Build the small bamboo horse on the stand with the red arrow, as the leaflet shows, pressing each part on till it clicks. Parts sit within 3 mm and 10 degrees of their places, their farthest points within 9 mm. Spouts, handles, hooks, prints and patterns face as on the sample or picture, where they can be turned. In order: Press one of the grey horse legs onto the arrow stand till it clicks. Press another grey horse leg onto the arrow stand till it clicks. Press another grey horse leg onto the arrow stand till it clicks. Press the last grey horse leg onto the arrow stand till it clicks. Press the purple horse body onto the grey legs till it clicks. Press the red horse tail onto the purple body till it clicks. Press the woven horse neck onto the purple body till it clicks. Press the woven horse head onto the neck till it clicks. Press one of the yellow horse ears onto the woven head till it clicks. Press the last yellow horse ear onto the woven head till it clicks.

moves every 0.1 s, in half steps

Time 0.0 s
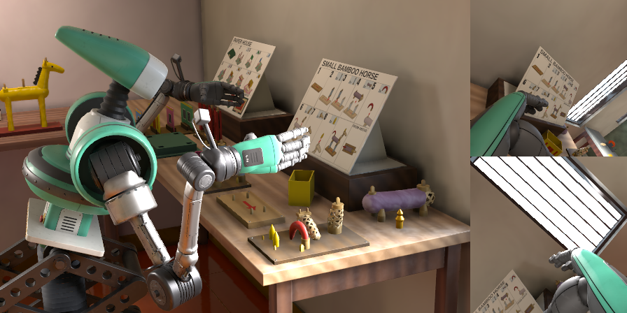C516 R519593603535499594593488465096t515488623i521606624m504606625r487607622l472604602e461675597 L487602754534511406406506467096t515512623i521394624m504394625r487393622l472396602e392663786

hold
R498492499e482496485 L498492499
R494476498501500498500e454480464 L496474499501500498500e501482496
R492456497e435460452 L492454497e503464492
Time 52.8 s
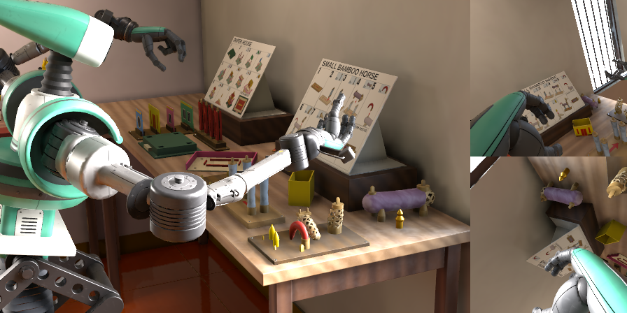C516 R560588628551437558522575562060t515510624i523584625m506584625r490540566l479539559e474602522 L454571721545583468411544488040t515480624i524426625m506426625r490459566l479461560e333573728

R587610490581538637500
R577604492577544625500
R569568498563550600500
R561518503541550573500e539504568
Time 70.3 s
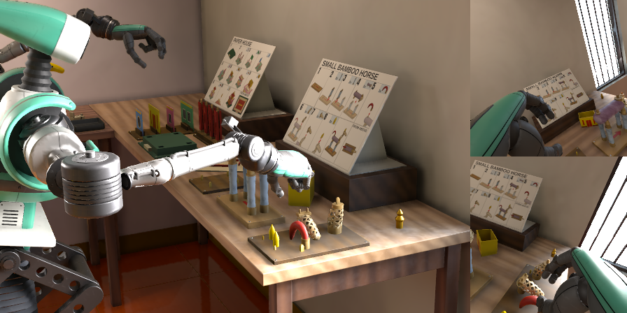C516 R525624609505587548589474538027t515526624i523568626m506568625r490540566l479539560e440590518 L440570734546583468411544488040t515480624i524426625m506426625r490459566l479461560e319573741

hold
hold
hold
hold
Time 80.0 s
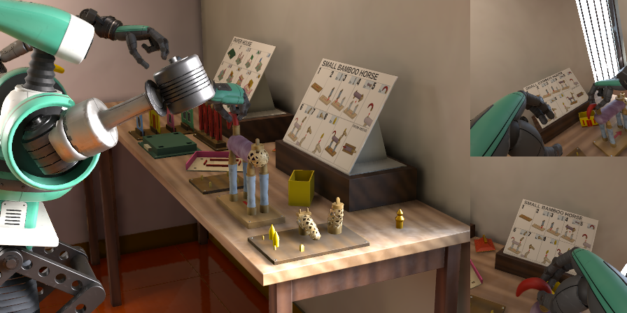C516 R495603693515586549591468528012t517533624i523561625m507558626r490543556l478541551e474561578 L441571734545583468411544488040t515480624i524426625m506426625r490459566l479461560e320573741

Ri500502500m500502499
R500494500t500499499i500502500m500502499
R496486499t500498500i500503500m500503500
R496470492t500495500i500505500m500506500r500499501l500500501
R499458478t499490500i500510500m500513500r500498503l500499503
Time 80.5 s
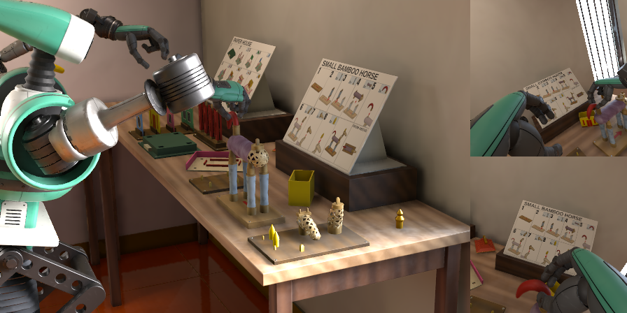C516 R495601693514586549591468528018t517530624i523565625m507562625r490543556l478541551e473560577 L441571734545583468411544488040t515480624i524426625m506426625r490459566l479461560e320573741

R519466460496504499500t499486500i500513500m500516500r500499503l501497504e490488464
R546490440492508497500t499489500i500509500r500498506l501498505e491496456
R566516426490510498500m499506500r500499505l501500503e493508444
R574524421490510498500t499498500r500500504l501500502e494516447
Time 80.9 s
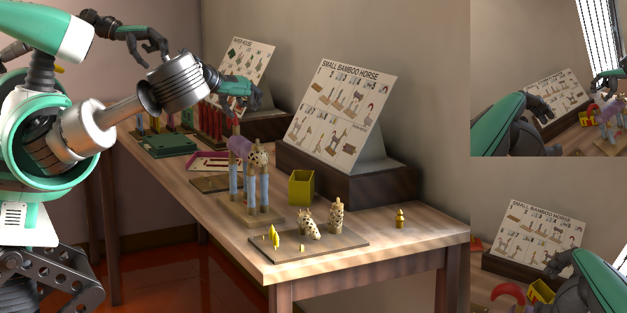C516 R502598682518587545591468525045t516517624i523577625m507577625r490540562l478539556e472559568 L441571734545583468411544488040t515480624i524426625m506426625r490459566l479461560e320573741

R574524421490510498500r500500502l500500502e494520447
R574524421488512498500r500500502e494520453
R573524423488512498500l500500502e493518457
R573524423488510498500r500500502e491516460
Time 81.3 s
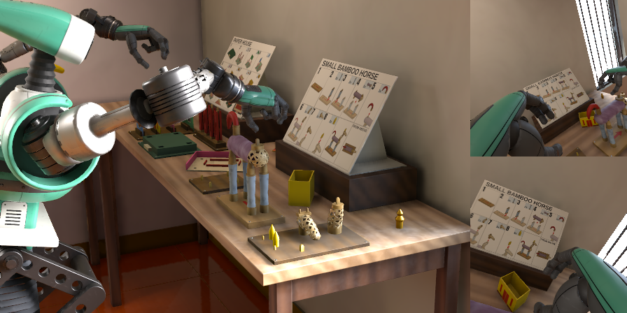C516 R517603667522590537593469521046t515517624i523577625m506578625r490541565l478539558e470563558 L441571734545583468411544488040t515480624i524426625m506426625r490459566l479461560e320573741

R575522423491510497500e492520463
R574522421491510497500e491516467
R574526421488512498500
R573522423488512498500
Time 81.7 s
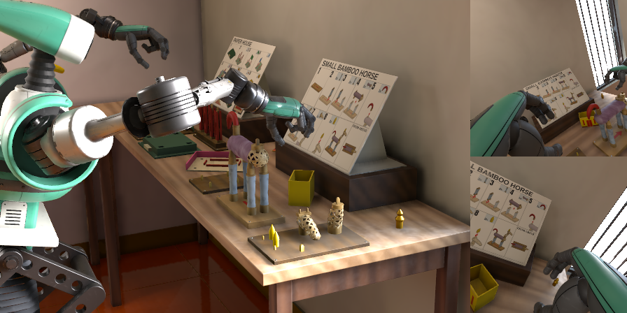C516 R532607651526592529593469517046t515517624i523577625m506578625r490541566l478539559e468566551 L441571734545583468411544488040t515480624i524426625m506426625r490459566l479461560e320573741

R573524423490512498500
R573528425491510497500
R567542429491510497500e497514486
R557560438491508497500
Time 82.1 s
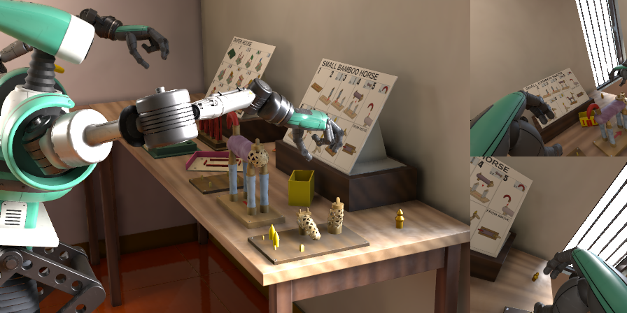C516 R547613635529593521594468512046t515517624i523577625m506578625r490541566l478539559e468570547 L441571734545583468411544488040t515480624i524426625m506426625r490459566l479461560e320573741

R543572454494506498500
R528578472496504500500
R513566488
R503546497
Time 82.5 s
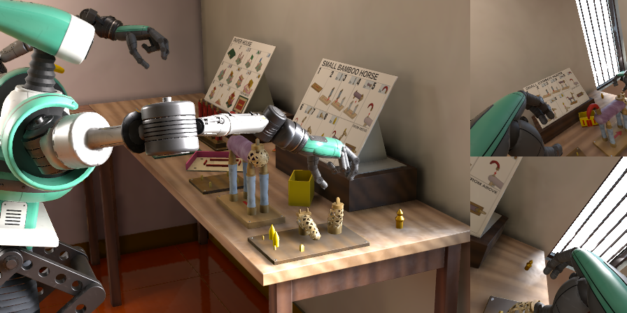C516 R554628629530594517594468510046t515517624i523577625m506578625r490541566l478539559e469575547 L441571734545583468411544488040t515480624i524426625m506426625r490459566l479461560e320573741

R498524499
hold
hold
hold
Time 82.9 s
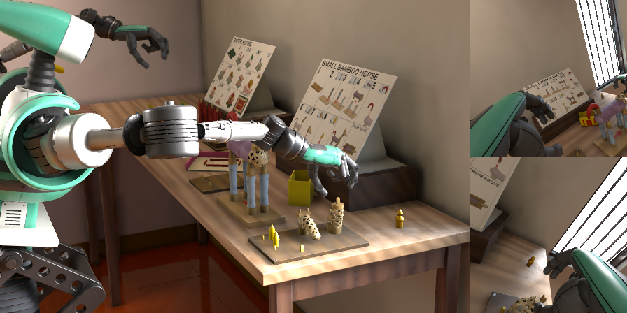C516 R553631628530594517594468510046t515517624i523577625m506578625r490541566l478539559e469577547 L441571734545583468411544488040t515480624i524426625m506426625r490459566l479461560e320573741

R500508500
R500516500
R500532500e504506506
R500544500501500498500e507512509
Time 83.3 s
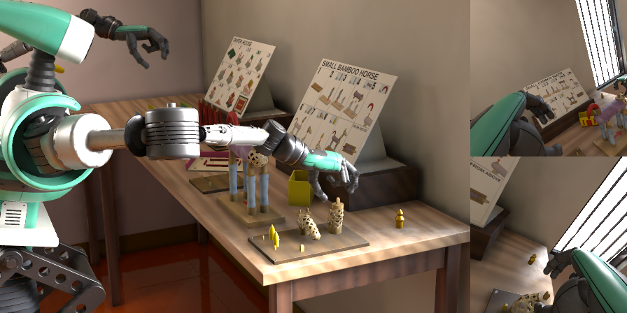C516 R554635629530594517594468510046t515517624i523577625m506578625r490541566l478539559e470577548 L441571734545583468411544488040t515480624i524426625m506426625r490459566l479461560e320573741

R500554500e507514509
R499554497t500502500i500498500m500498500
R500538500t500504500i500495500m500496500
R500526500t500504500m500496500
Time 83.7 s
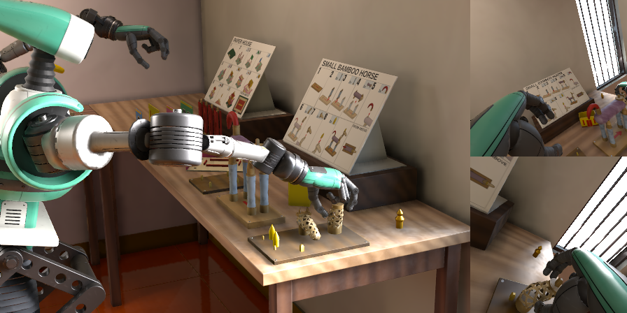C516 R554645629530594517594468510040t515519624i523574625m506575625r490541566l478539559e471581549 L441571734545583468411544488040t515480624i524426625m506426625r490459566l479461560e320573741

R500512500t500504500i500496500m500496500
Rt500503500i500499500m500499500r500500499
Rt500500501i500499500m500499500r500499500
Rt500501500
Rt500505499i500497499m500497499r500500498l500500499
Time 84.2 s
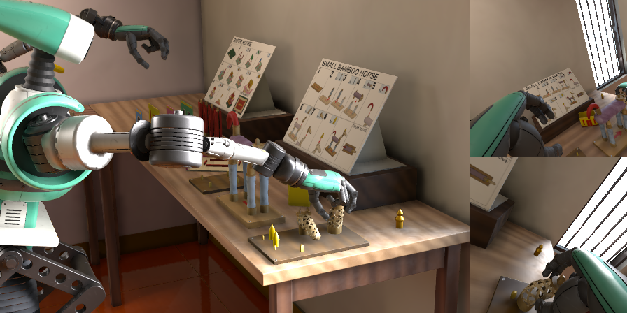C516 R554646628531594517594468510036t515521624i523571625m506572625r490540566l478539559e471581549 L441571734545583468411544488040t515480624i524426625m506426625r490459566l479461560e320573741

Rt500505500i500496500m500496500r500501500l500500501
hold
Rt500498501i500497501m500497501r500500501
Ri500496500m500502500
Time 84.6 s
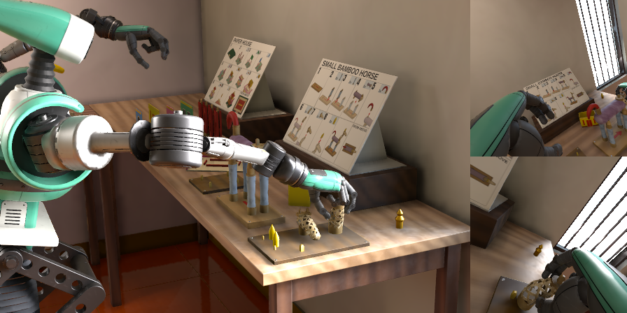C516 R554646628531594517594467510029t515524625i523568625m506569625r490541566l478539560e471581549 L441571734545583468411544488040t515480624i524426625m506426625r490459566l479461560e320573741

Ri500495500
Rt500505499i500499500m500498500
Rt500510498i500498499m500495499r500500498l501500498
Rt500507499m500496500r500500497
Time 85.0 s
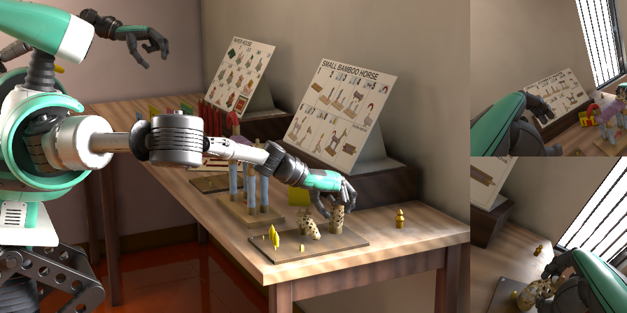C516 R554646628531594517594467510028t515525624i524566626m506568625r490540566l479539560e471581549 L441571734545583468411544488040t515480624i524426625m506426625r490459566l479461560e320573741

R500498500i499496499l501500497
R500490500t500506499m500497499r500500497
R500476500t501508498i499495499m500496499r500500497l500500497
R497454501m500497499r500500497
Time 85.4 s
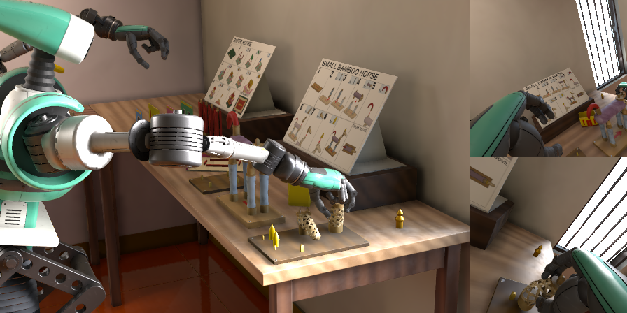C516 R554644628530594517594468510027t515525625i523566625m506568625r490540562l479539556e471581549 L441571734545583468411544488040t515480624i524426625m506426625r490459566l479461560e320573741

R495432502t501509498m500496499r500500497l500501498
R478418513500496500500r500500497l501501498e489466490
R463412525498494499500
R446414537498492499500i500495499r500501498l500501498
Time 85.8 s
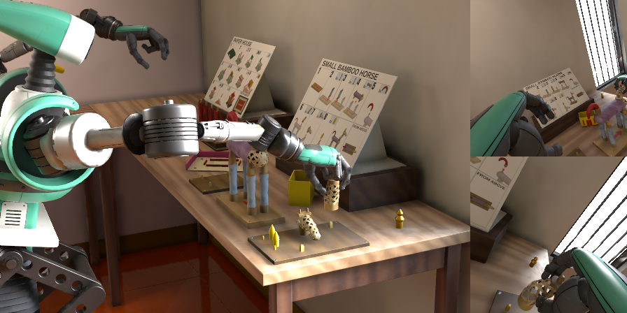C516 R550629631531594518594467512027t515525624i523566625m506567625r491540559l479540553e469575547 L441571734545583468411544488040t515480624i524426625m506426625r490459566l479461560e320573741

R437418543499490502500t500510498i499494499m500496499
R430422544499490502500t500512497i499494498m500495498
R433424543500490500500t501512497i499494498r499501499l500501499e489464500
R432424545500488500500
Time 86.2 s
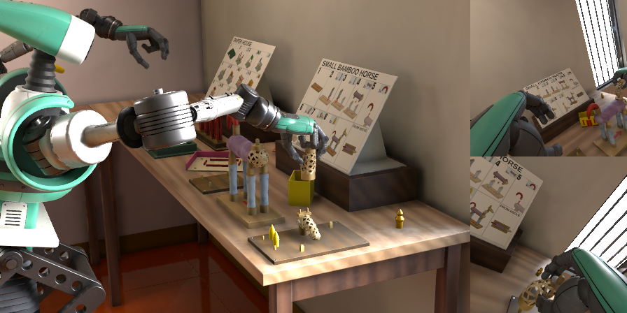C516 R537613639529594519593467518026t515525624i523565625m506567625r490541557l479541552e467569546 L441571734545583468411544488040t515480624i524426625m506426625r490459566l479461560e320573741

R432424545500488500500r499501499
R432426545499490502500t500509498i500496499m500497499r500501499
R432422545500490500500
R432424545500488500500e491460518
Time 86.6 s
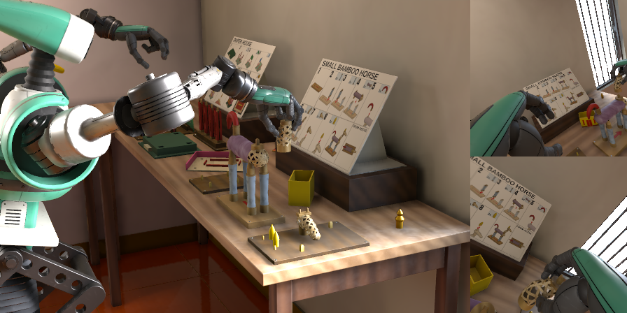C516 R523598648528594521591467525026t515526624i524565625m506567625r490542556l478542551e465563548 L441571734545583468411544488040t515480624i524426625m506426625r490459566l479461560e320573741

R433430543500488500500
R443462539499490502500
R455498528501494503500
R475522516502496501500
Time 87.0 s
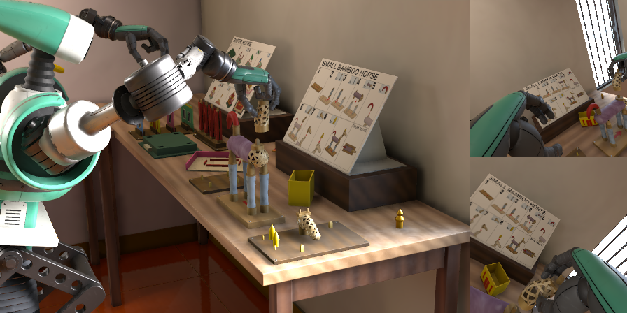C516 R511590656526594522589468531026t515526624i524565625m506567625r490542556l478542551e465557552 L441571734545583468411544488040t515480624i524426625m506426625r490459566l479461560e320573741

R492524505
R500516500
R500506500
hold
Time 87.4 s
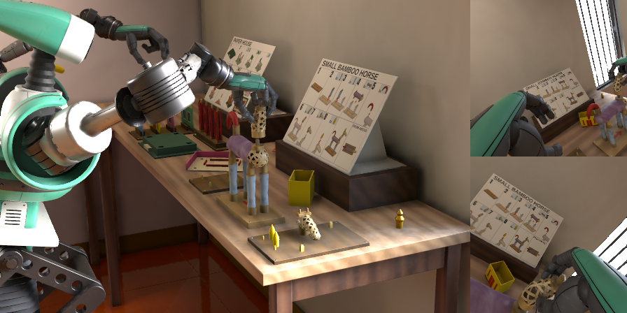C516 R510594657526594523589467532026t515526624i524565625m506567625r490542556l478542551e465559552 L441571734545583468411544488040t515480624i524426625m506426625r490459566l479461560e320573741

hold
R500500500501496503500
R501500498501494503500
R501500498503492503500t501508498i499495499
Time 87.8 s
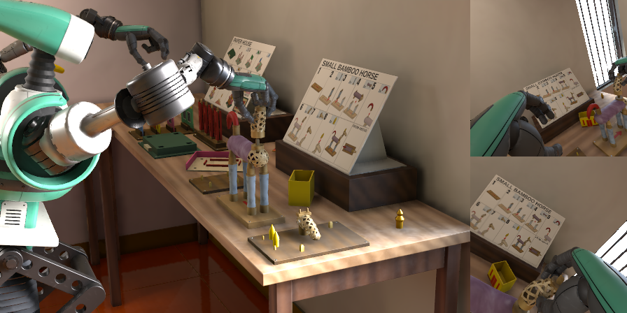C516 R510594657524594525588468534026t515526624i524565625m506567625r490542556l478542551e465559551 L441571734545583468411544488040t515480624i524426625m506426625r490459566l479461560e320573741

R501500498503492503500
hold
hold
R500504500
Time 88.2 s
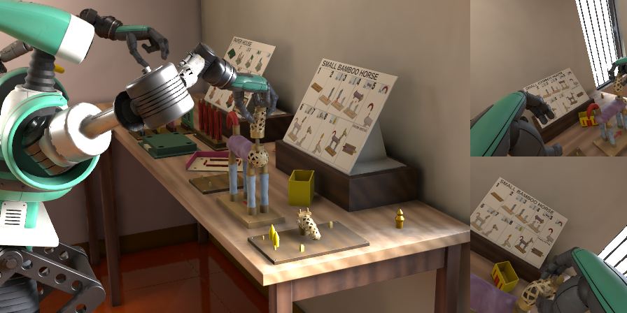C516 R510594657522594526588469536026t515525624i524565625m506567625r490542556l478542551e465560550 L441571734545583468411544488040t515480624i524426625m506426625r490459566l479461560e320573741

R500508500
R498512499
R498514499
R498512499
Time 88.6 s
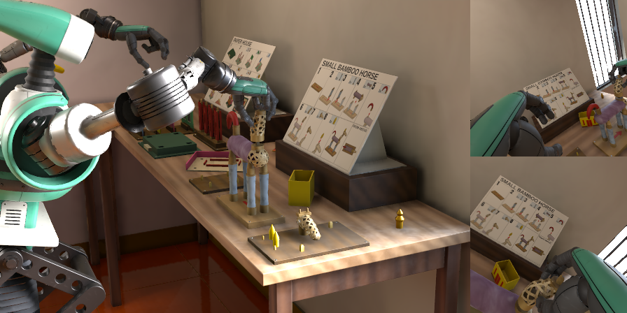C516 R510597657522594526588469536026t515525624i524565625m506567625r490542556l478542551e465561550 L441571734545583468411544488040t515480624i524426625m506426625r490459566l479461560e320573741

R500510500e499498502
Re498496499
hold
hold
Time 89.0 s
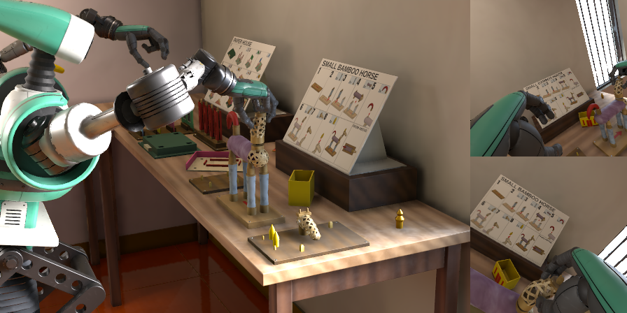C516 R510597657522594527588469536026t515525624i524565625m506567625r490542556l478542551e465561550 L441571734545583468411544488040t515480624i524426625m506426625r490459566l479461560e320573741

R500508500499500502500t502515497i499492498m500494499r500500501l500500501
R500516500t503523494i498489497m500490497
R500524500499500504500t503524493i498488496
R500524500t502524493i498487496m499489496r500501499l500500499
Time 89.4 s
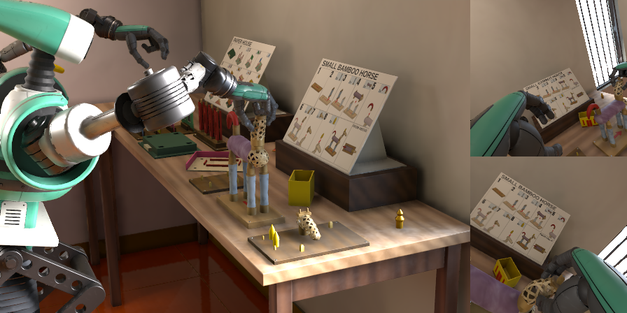C516 R510599657521594526588470536024t516527624i524565625m506567625r490542557l478542552e466562550 L441571734545583468411544488040t515480624i524426625m506426625r490459566l479461560e320573741

R502532501497500503500t502527491i498485495m499487495
R502536501t503529489i497483494m499486494
R504536501496500505500t503533487m500484494
hold
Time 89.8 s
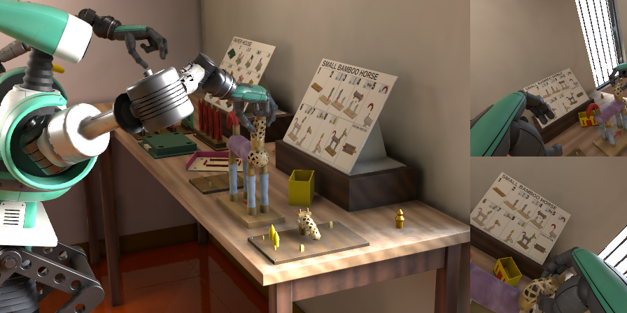C516 R510600657521594527588470536023t515529624i524567625m506568625r490543556l478542551e466562550 L440571734546583468411544488040t515480624i524426625m506426625r490459566l479461560e320573741

hold
hold
R502524501497500503500
R502514501
R500504500499500502500
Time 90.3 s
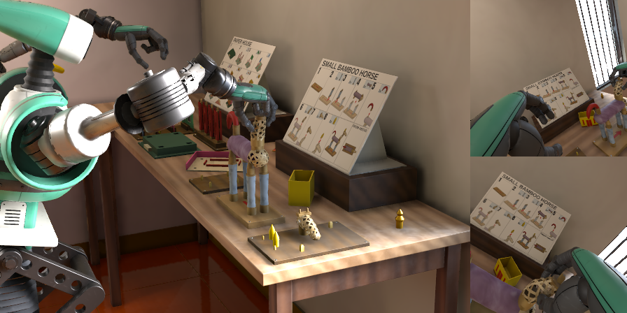C516 R510600657521594526588470537024t515529624i524566625m506568625r490543556l478542551e466562550 L441571734545583468411544488040t515480624i524426625m506426625r490459566l479461560e320573741

R500498500t502524491i498486496m499487495e495492496
R498498499500500500500t501509498i500495499m500496499
Rt500500499i500501500m500501500
R500500500t500499500i500502500
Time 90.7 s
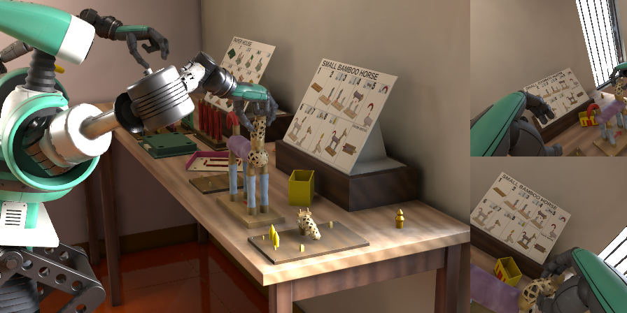C516 R510599657521594526588470537027t515527624i524568625m506569625r490543556l478542551e465561549 L441571734545583468411544488040t515480624i524426625m506426625r490459566l479461560e320573741

R502498501t500499500i499502500m500502500
R502490501t500498500i500502500m500502500
R499478502t500494500i500506500m500506500r500499501l500499501
R500456500t500493500i500505500m500504500r500500503l500500503
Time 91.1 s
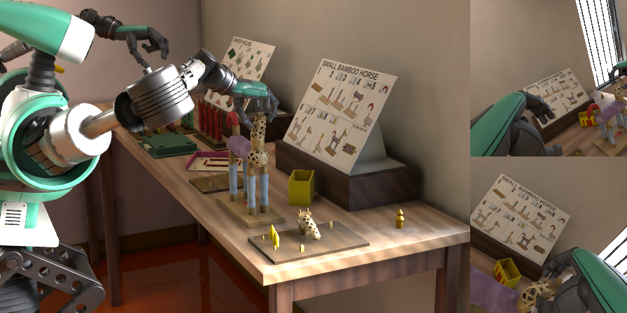C516 R510597657521594526588470537036t515523624i524572625m506573625r490543557l478541552e465561550 L441571734545583468411544488040t515480624i524426625m506426625r490459566l479461560e320573741

R501440498t500496500i500502500m500501500r500498506l501498505
R512446485497502501500t500495500i500504500m500503500r500499503l501499503
R522474470495502502500r500497504l501498504
R534520455494502504500r500498504l501499504e492514476
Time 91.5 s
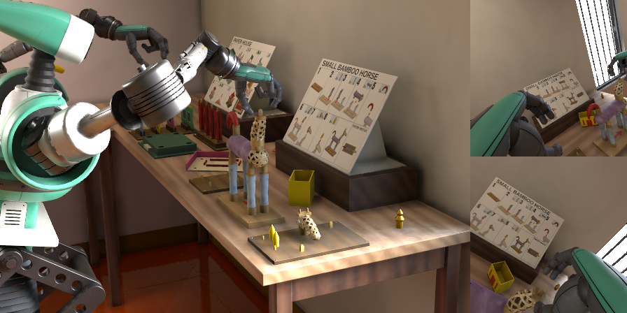C516 R513589653520595524589472537045t515517624i524577625m506577625r490540562l479539557e464559549 L441571734545583468411544488040t515480624i524426625m506426625r490459566l479461560e320573741

R538558448492502504500e494526470
R542580443492502505500e497536469
R542584443490502505500r500501501l500500501e498536471
R542584443492502505500r500501501
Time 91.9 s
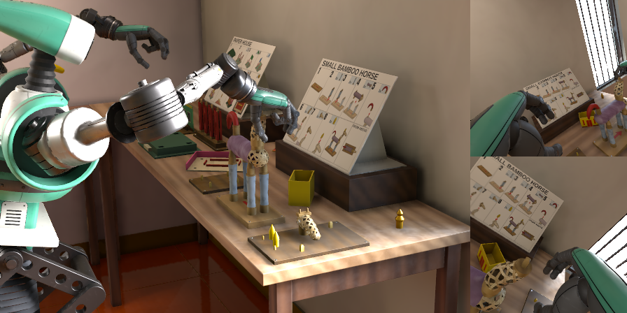C516 R521604642517597518590477537046t515516624i524577625m506577625r490540565l479539559e463565543 L441571734545583468411544488040t515480624i524426625m506426625r490459566l479461560e320573741

R540584444490502503500
R538586448492502504500
R539588453492502504500
R535594462494502504500e504526495
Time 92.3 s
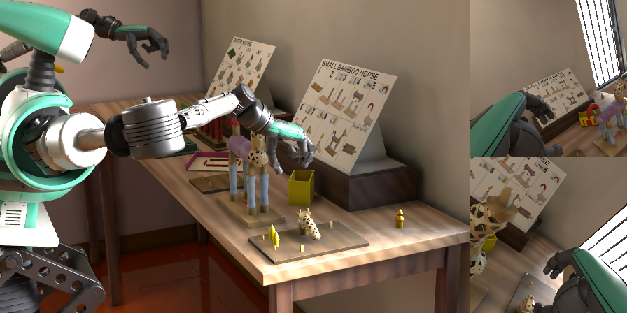C516 R529621632515598513591481537046t515516624i524577625m506577625r490540566l479539560e463573539 L441571734545583468411544488040t515480624i524426625m506426625r490459566l479461560e320573741

R529596473495500502500e508520503
R523588485496500500500
R517576494
R511552500
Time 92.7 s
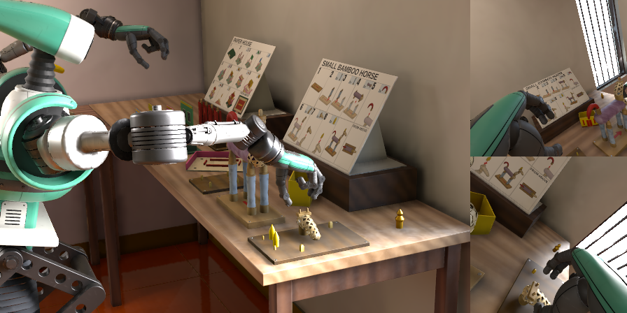C516 R533638629514599510591483537046t515516624i524577625m506577625r490540566l479539560e464577540 L441571734545583468411544488040t515480624i524426625m506426625r490459566l479461560e320573741

R506534500
R502514501
hold
hold
hold
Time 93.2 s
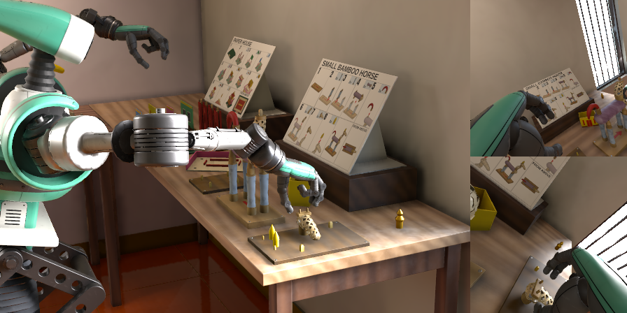C516 R534641629514598511591483537046t515516624i524577625m506577625r490540566l479539560e465578541 L441571734545583468411544488040t515480624i524426625m506426625r490459566l479461560e320573741

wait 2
R503508499
R504518500500502500500
R506534500
R506542502t500502500i500497500m500497500
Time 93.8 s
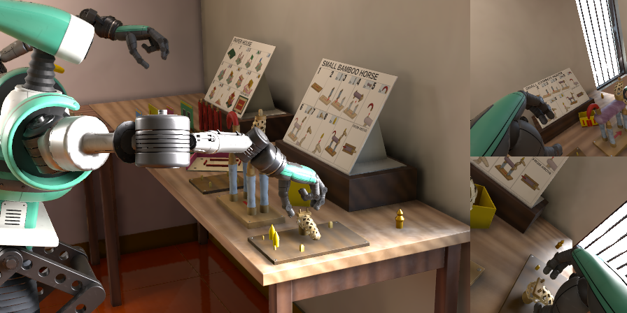C516 R534644629514598511592483536046t515516624i524577625m506577625r490540566l479539560e466579541 L441571734545583468411544488040t515480624i524426625m506426625r490459566l479461560e320573741

R506540502t500505500i500495500m500495500
R504528501i500495500m500495500
R502512501t500504500i500496500m500496500e504500506
R500504500t500501500i500499500m500499500e501494503
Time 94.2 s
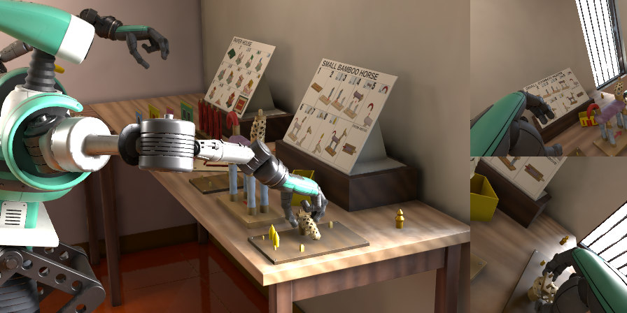C516 R535651629514598511592483536036t515521624i524572625m506572625r490540566l479539560e467581543 L441571734545583468411544488040t515480624i524426625m506426625r490459566l479461560e320573741

Rt500505499i499497499m500497499r500500499l500500499
Rt500503500i500497500m500497500r499500500l500501500
Rt500503500i500496500m500495500r500500501l501500500
Rt500502501r500500501
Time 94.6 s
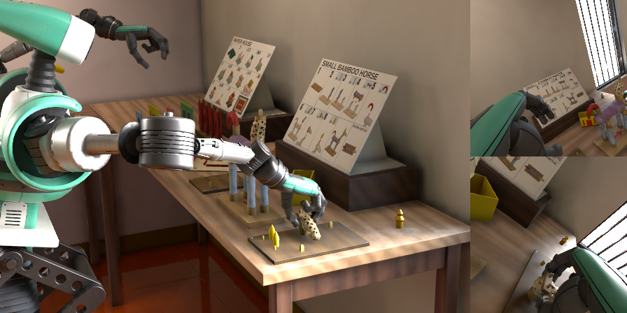C516 R535651629514598511592483536030t515524624i524569625m506568625r490540566l479539560e468581543 L441571734545583468411544488040t515480624i524426625m506426625r490459566l479461560e320573741

Rt500499500i500501500m501500500
Rt500504499i500499499m500499499r500500499l500500499
Rt500508498i499497499m500497499r500500497l500500498
R500498500t501511498i499495499m500495499l500500497
